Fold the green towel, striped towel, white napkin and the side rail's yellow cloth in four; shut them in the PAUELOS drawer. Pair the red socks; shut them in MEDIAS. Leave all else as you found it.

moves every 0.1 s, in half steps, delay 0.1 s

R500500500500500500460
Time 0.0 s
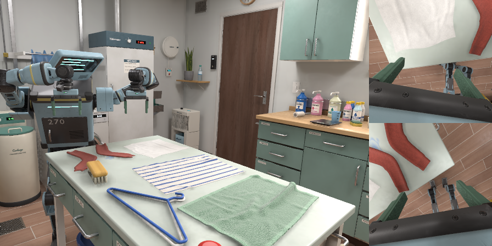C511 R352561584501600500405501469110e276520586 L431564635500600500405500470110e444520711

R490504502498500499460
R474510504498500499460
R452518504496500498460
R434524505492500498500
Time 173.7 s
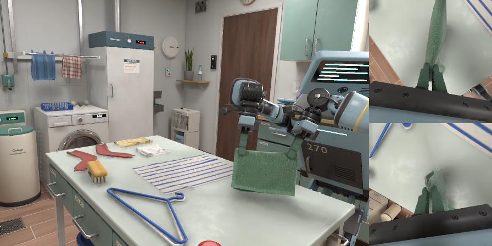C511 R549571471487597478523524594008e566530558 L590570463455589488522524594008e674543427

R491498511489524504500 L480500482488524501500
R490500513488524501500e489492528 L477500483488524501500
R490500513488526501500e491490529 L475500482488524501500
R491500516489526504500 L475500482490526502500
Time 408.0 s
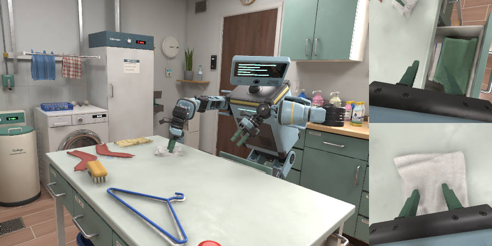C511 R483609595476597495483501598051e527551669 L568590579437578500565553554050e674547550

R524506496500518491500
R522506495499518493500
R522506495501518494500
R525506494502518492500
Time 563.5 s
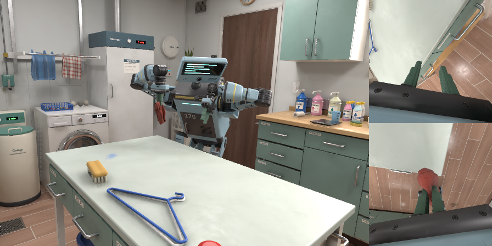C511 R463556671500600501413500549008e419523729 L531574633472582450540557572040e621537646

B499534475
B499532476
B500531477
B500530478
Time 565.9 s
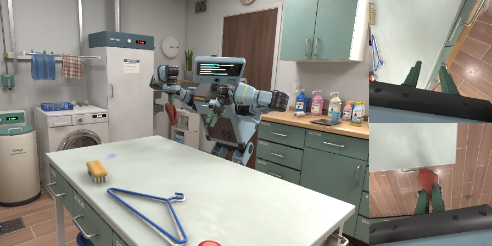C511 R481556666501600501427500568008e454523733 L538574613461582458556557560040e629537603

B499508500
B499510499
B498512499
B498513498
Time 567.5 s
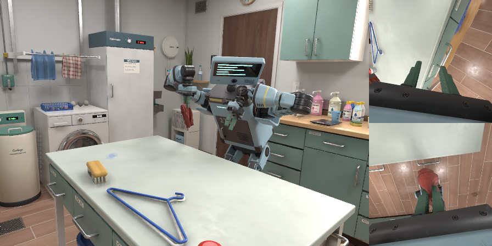C511 R508556648501600501429500570008e482523717 L564574594460582459558557559040e654537582

B495534496
B495535496
B495536496
B495537496
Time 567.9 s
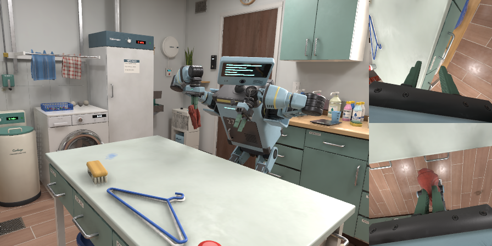C511 R519556641501600501430500571008e495523709 L574574586459582460558557558040e664537572

B495537496
B494538496
B494539495
B494540495
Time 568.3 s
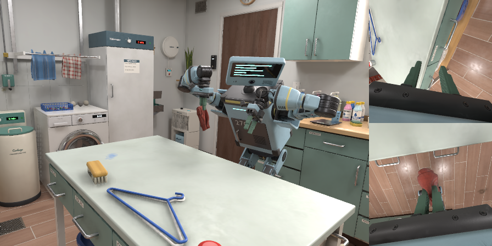C511 R532556632501600501430500572008e508523701 L586574576459582460559557557040e676537562

B494540496
B494541496
B494541495
B494541495
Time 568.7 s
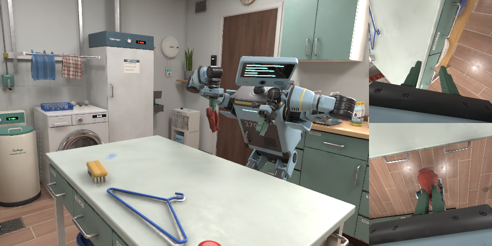C511 R545556622501600501431500573008e522523691 L599574566458582461560557556040e688537550

B494541496
B494541496
B494540495
B494540495
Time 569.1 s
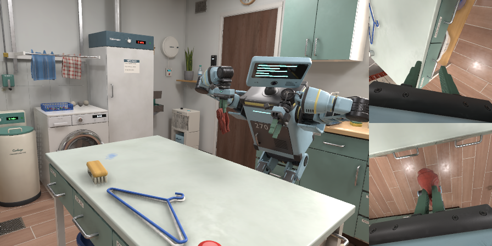C511 R557556614501600501432500574008e533523684 L610574556458582462560557556040e698537541

B494540496
B494540496
B494540496
B494538496
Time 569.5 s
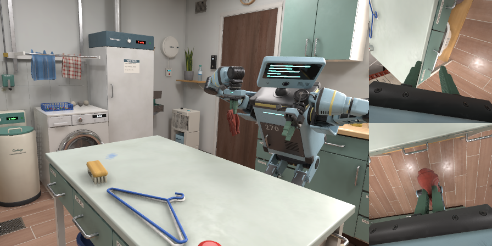C511 R571556603501600501433500575008e550523672 L623574545457582462561557555040e712537527

B494538496
B495537495
B495537495
B495535496
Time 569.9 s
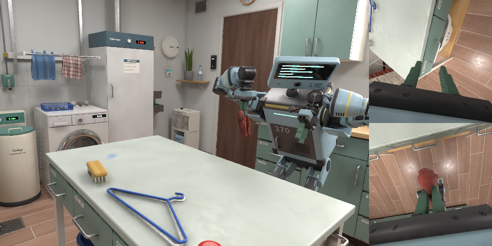C511 R581556595500600501434500575008e560523666 L633574536457582463562557554040e720537519

B495534497
B495533497
B495532496
B495531496
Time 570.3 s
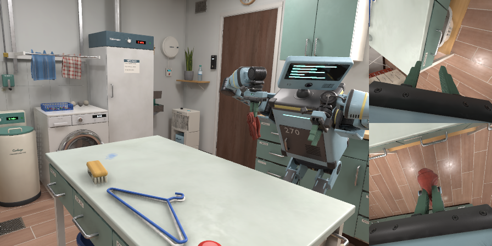C511 R592556586501600501435500576008e571523657 L643574527456582463562557553040e730537508

B496529497
B496528497
B496526497
B496525497
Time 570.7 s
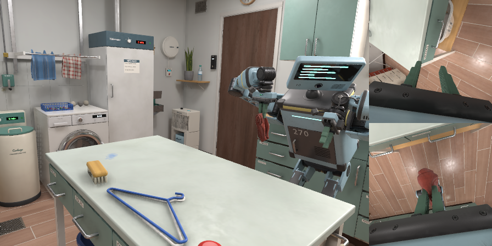C511 R602556578501600501436500577008e583523649 L652574518456582464563557553040e740537498

B497523498
B497521498
B497520498
B497518498
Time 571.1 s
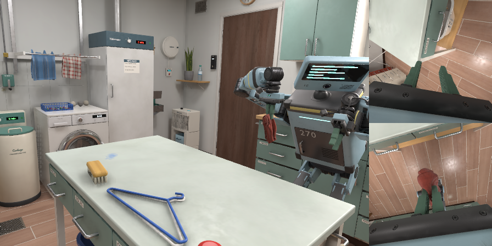C511 R608556573501600501436500577008e589523644 L658574513456582464563557552040e745537492

B497516498
B498514498
B498512498
B499510499
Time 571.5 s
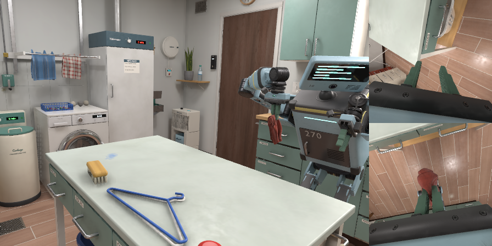C511 R613556569501600501437500578008e595523640 L662574509456582464564557552040e751537487

B499509499
B499507500
B499504500
B500502500
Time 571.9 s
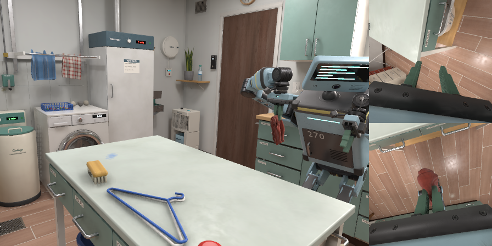C511 R615556567500600501437500578008e597523638 L665574506455582464564557552040e753537484

hold
hold
hold
hold
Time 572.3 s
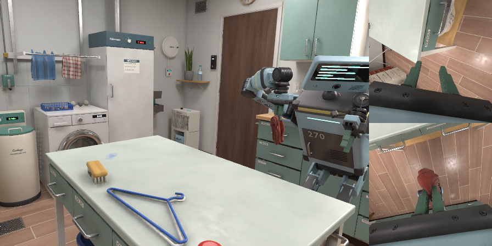C511 R615556567501600501437500578008e598523637 L664574506455582464564557552040e753537484

hold
hold
hold
hold
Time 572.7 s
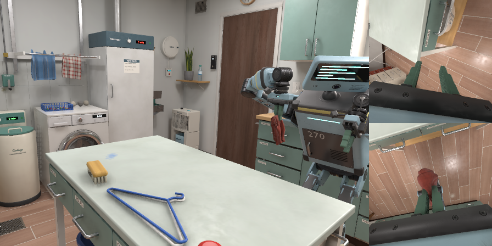C511 R615556567501600501437500578008e598523637 L664574506455582464564557552040e753537484

hold
hold
hold
hold
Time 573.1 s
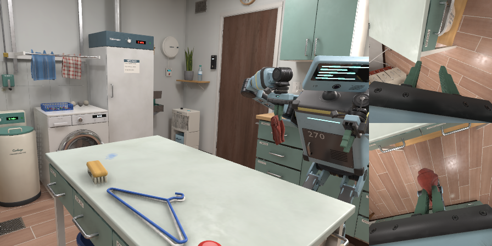C511 R615556567501600501437500578008e598523637 L665574506455582464564557552040e753537484

hold
hold
hold
hold
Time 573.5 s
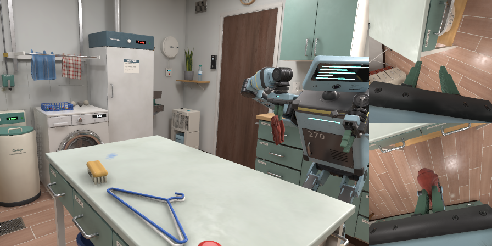C511 R615556567501600501437500578008e598523637 L665574506455582464564557552040e753537484

hold
hold
hold
L494512504499500502494
L486524507498500504500
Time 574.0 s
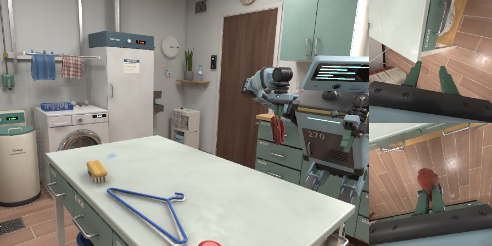C511 R615556567501600501437500578008e598523637 L664575507455582464563558552039e752538484

L478538510496500505500
L473550512495500506500
L470554513495500506500
L470552513495500506500
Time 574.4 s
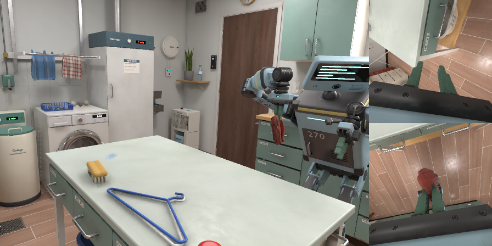C511 R615556567501600501437500578008e598523637 L659583509452579462561561550034e748541483

L468554512494500508500
L467554514494500508500e458524500
L468552512494500508500e457522502
L468552512492500507500
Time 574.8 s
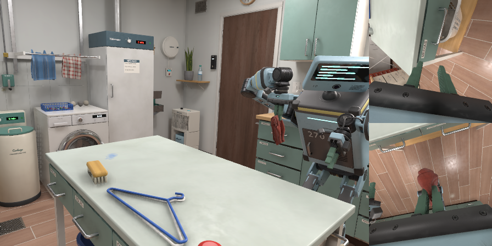C511 R615556567501600501437500578008e598523637 L653595511448575458558566547034e739546483

L469552510491500509500
L467552509493500510500
L465552508493500510500
L464550507491500511500
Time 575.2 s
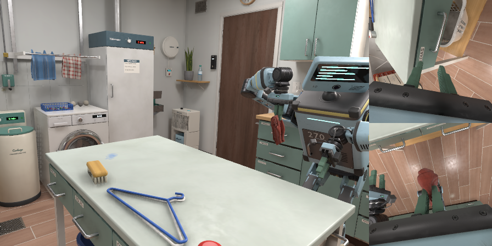C511 R615556567501600501437500578008e598523637 L645607513444569454553573544034e730553484

L463548505491500509500
L461548504494500508500e463530514
L459548503494500508500e461530517
L459548503494500508500e464530516
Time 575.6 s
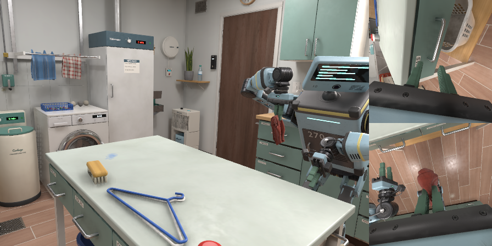C511 R615556567500600501437500578008e598523637 L636618514439561450547579539034e719563488

L458548500494500508500e465536519
L456542500493500510500
L456540495494500508500
L454540490495500506500
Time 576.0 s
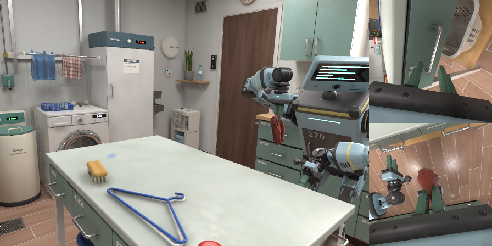C511 R615556567501600501437500578008e598523637 L626628514436555446542584535034e712571492

L454538481496502505500
L460534473
L471524471
L480512476e495498502
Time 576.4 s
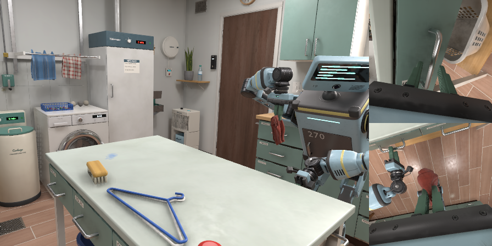C511 R615556567501600501437500578008e598523637 L618636509434553446541585534034e708575495

L491506487
L497500497
hold
hold
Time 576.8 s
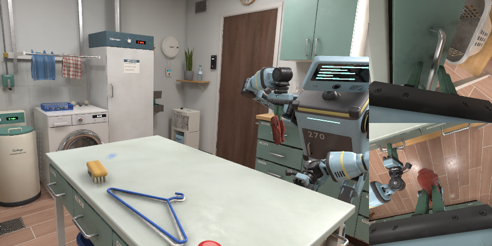C511 R615556567501600501437500578008e598523637 L617636507434553446541585534034e708574495

L500500500500500500466
hold
hold
hold
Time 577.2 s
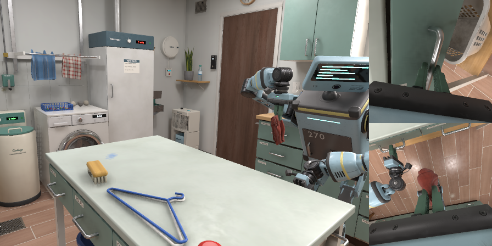C511 R615556567501600501437500578008e598523637 L617637507435553446541584534012e708575495

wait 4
L497490497
L500490500
L505490504
L511490509
L517490515
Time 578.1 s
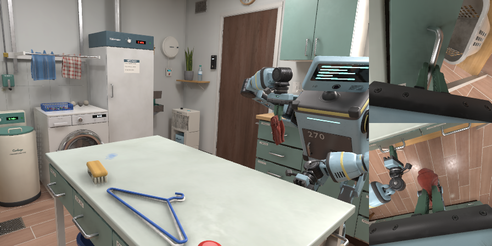C511 R615556567501600501437500578008e598523637 L617637507435553446541584535012e708575495

L528492521
L535492529
L539492531
L539492531
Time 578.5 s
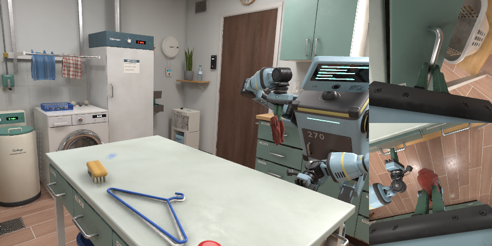C511 R615556567501600501437500578008e597523637 L620637510434553446540585534012e709576494

L539492531
L539492531
L539492531
L539492531
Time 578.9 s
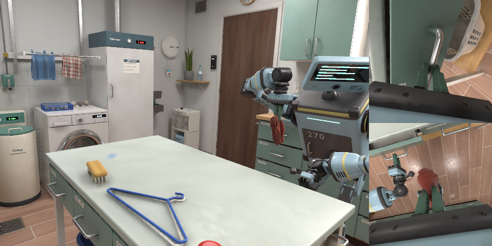C511 R615556567501600501437500578008e598523637 L626637514434553446540585534012e711577494

L540492532
L540492532
L539492531
L539494531
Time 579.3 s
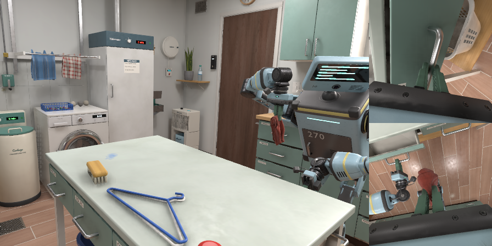C511 R615556567501600501437500578008e598523637 L632637520434553446540585534012e713580494

L540494532
L540494532
L540494532
L540494532
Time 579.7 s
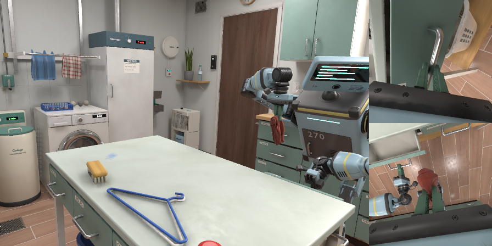C511 R615556567501600501437500578008e598523637 L638637524434552446540585534012e714582494

L540494532
L539494531
L535494529
L530494525
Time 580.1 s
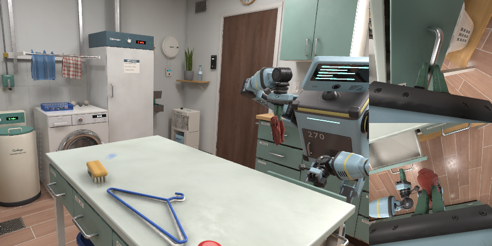C511 R615556567501600501437500578008e598523637 L643637529434552446540585534012e714584494

L528494521
L524494520
L521494516
hold
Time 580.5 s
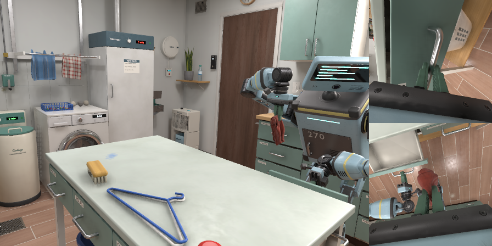C511 R615556567501600501437500578008e598523637 L646637531434552446540585534012e714586495

L515494511
hold
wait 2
R505500489497500501500
R507504475496500500500
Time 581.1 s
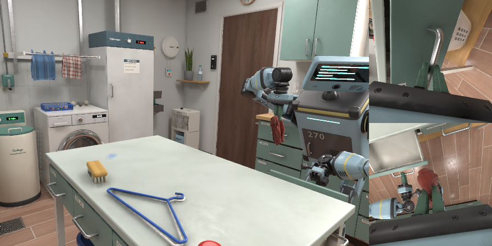C511 R615556566501600500437500578008e598523637 L646637532434552446540585534012e714586495

R508506459492500498500
R508508449489500499500
R510510445488500501500
R513512444488500501500
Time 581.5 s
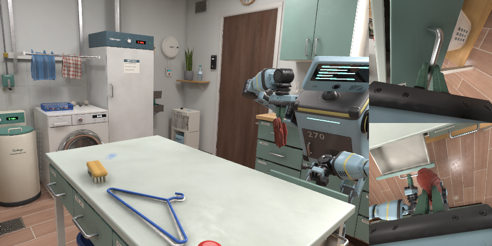C511 R616558557501600495437505577008e600525630 L646637532434552446540585534012e714586495

R513512444487502500500
R511514443487502500500
R512514446487500500500
R514514445487500500500
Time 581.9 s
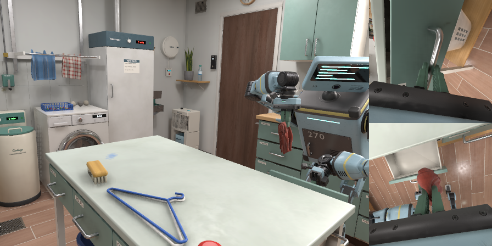C511 R618561544501599486438512577008e602527623 L646637532434552446540585534012e714586495

R514516447487500499500e513508473
R514516445487500499500
R518518447487500500500
R519520449487500500500
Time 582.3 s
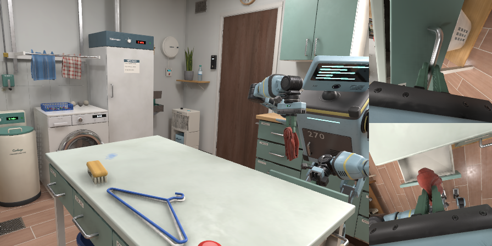C511 R620565533502598478438518576008e605528619 L646637532434552446540585534012e714586495

R518518451489502499500
R521518450489502499500
R523520451491502500500
R520522452491502500500
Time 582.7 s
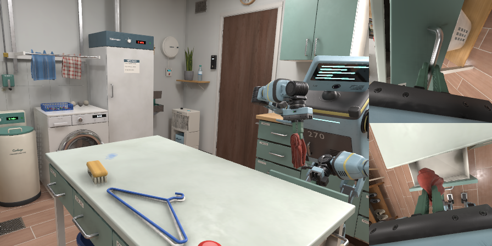C511 R624570521502595469438525575008e609533610 L646637532435552446540585534012e714586495

R522522453491502500500
R522524453491500500500
R521526455489500499500
R519528458489502499500
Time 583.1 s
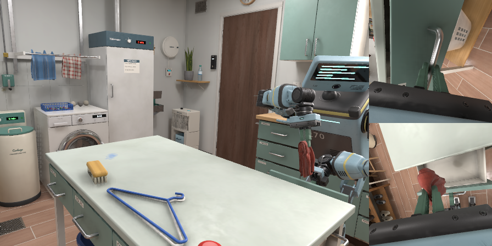C511 R628576510502593464439530574008e614537604 L646637532435552446540585534012e714586495

R517536464489502499500
R515542472489502499500
R509548484492502498500
R506552492
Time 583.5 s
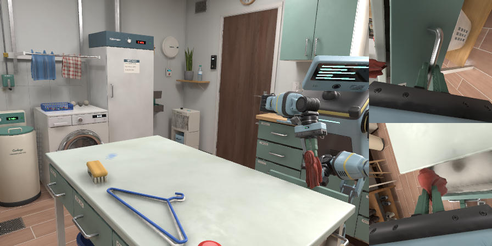C511 R631584502502590457440536572008e616543601 L646637532435552446540585534012e714586495

R504554495496500498500
R506552496
R504554500496500498495
R503552499
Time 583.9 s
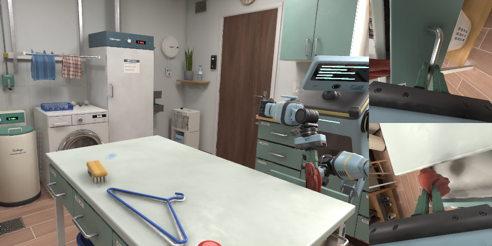C511 R632596501503589455441538571008e614550601 L646637532435552446540585534012e714586495

R502542501
R504530502498500499500
R504514502
hold
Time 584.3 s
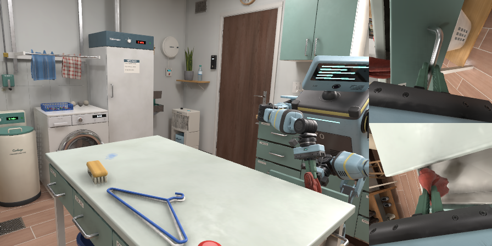C511 R632605501504589454441539571006e614554601 L646637532435552446540585534012e714586495

hold
hold
R502498501
hold
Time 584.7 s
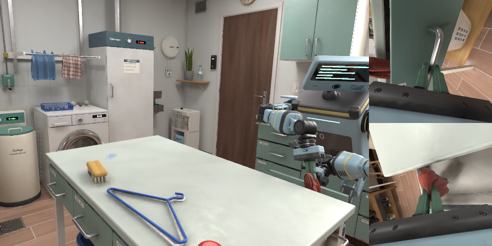C511 R632605501504589454441539571006e614554601 L646637532435552446540585534012e714586495

R504498502
hold
hold
R501496503
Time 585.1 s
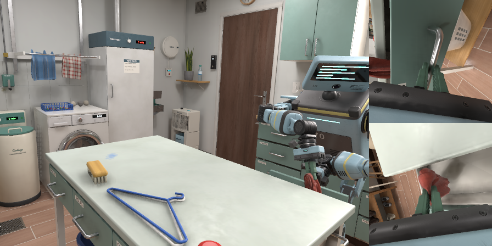C511 R632605501504589454441539571006e614554601 L646637532435552446540585534012e714586495

hold
hold
hold
hold
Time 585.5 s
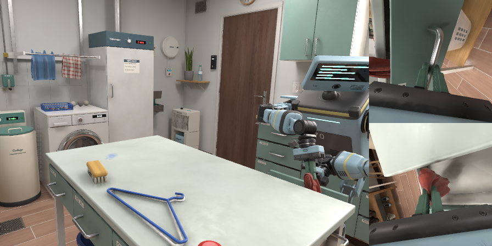C511 R632605501504589454441539571006e614554601 L646637532435552446540585534012e714586495

hold
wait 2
R504504502499500497500
R504512502
R498518504497500497500
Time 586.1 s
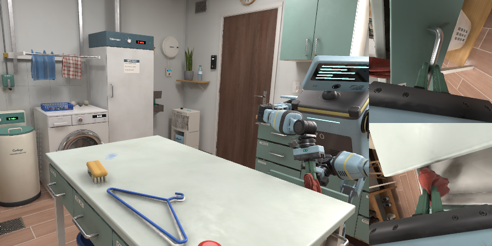C511 R632606501505589454442540571006e614555601 L646637532435552446540585534012e714586495

R497522505
R497526507495500497500
R496526509495500497500
R491522514495500496500
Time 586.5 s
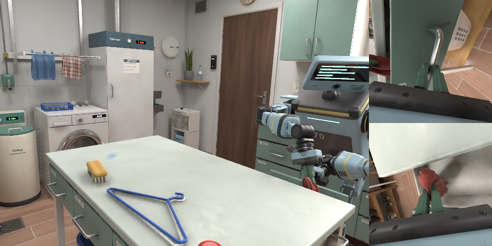C511 R631611502506587452442542570006e611558604 L646637532435552446540585534012e714586495

R491520516495500496500e482508516
R488518516495500496500
R488516516
R489516519496500498500
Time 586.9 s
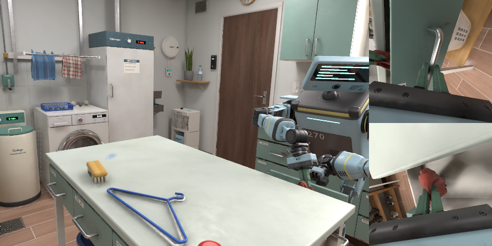C511 R629616505508586450443546568006e608560607 L646637532435553446540585534012e714586495

R489518519
R490520517
R490520517
R490518517
